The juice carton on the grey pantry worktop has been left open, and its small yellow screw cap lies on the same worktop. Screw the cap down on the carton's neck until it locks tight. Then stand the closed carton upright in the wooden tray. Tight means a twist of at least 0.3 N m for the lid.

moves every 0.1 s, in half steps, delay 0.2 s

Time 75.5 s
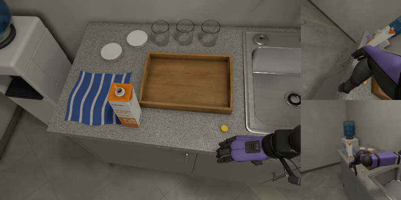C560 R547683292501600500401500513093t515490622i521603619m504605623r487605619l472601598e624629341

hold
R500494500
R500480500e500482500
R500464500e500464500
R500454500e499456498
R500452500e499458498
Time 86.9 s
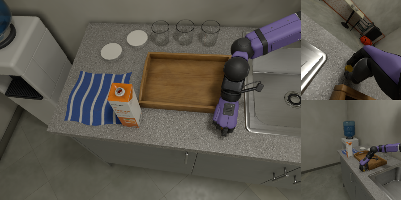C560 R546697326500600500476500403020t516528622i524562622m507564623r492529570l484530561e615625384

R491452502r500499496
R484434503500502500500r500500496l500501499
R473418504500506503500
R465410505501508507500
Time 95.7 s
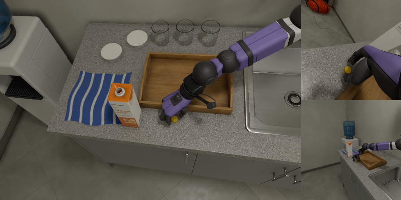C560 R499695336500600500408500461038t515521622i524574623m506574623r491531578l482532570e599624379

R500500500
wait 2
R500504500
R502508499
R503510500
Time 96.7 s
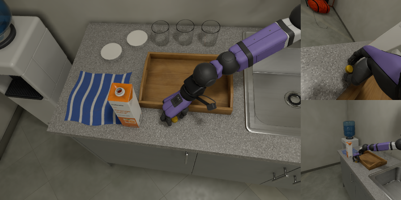C560 R500697336500600500408500461038t515521622i524574623m506574623r491531578l482532570e599624378

hold
hold
hold
hold
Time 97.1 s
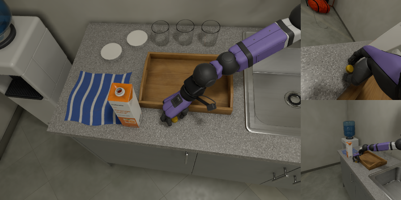C560 R500698336500600500408500461038t515521622i524574623m506574623r491531578l482532570e598624378

hold
Rt500504500i500494500m500496500
Rt500505500i500493500m500495500
R500502500t500505500i500492500m500495500
Rt500505500i500493500m500495500
Ri500492499m500495500
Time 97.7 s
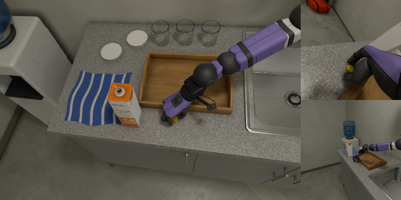C560 R500698336500600500408500461030t515524622i524569623m506570623r491531578l482532570e599624378

Rt500505500i500493499m500495500
Rt500505500i500494499m500495500
Rt500501500i500495499m500499500
Ri500495498
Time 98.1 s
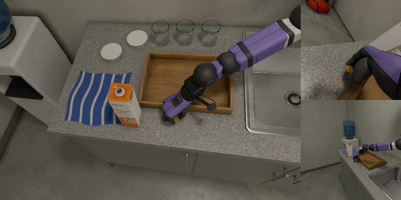C560 R500697336500600500408500461021t515526623i524559622m506565623r491531578l482532570e599624378

Rt500505499i500499500m500497499
Rt501510497i499499499m500494498r500500498l501500500
Rt501515496i498497499m500493497r500499496l501499496
Rt501516495i498494498m500492497l502499496
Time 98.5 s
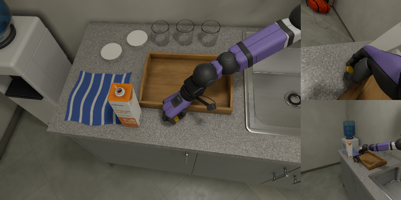C560 R500697336500600500408500461020t515525623i524557622m506564623r491531578l482532570e598624378

Rt501515496r500499496l502499496
Rr500499496l502500496
Ri500496499r500499496l501500496
Rr500499496l501499496
